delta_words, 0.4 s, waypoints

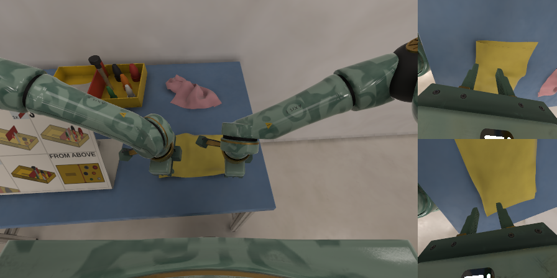R 66 529 246, 1 99 16, 4 -16 99, 39. L -115 528 253, 2 98 18, 5 -18 98, 39. Base. Head 0 57. Camera 593, 0 84 54, 100 0 0

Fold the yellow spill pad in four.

R left 19 up 3 near 12 tipnear 3 cw 24 tipleft 1 L right 10 up 2 away 58 tipnear 4 cw 25 tipright 2 B500500500
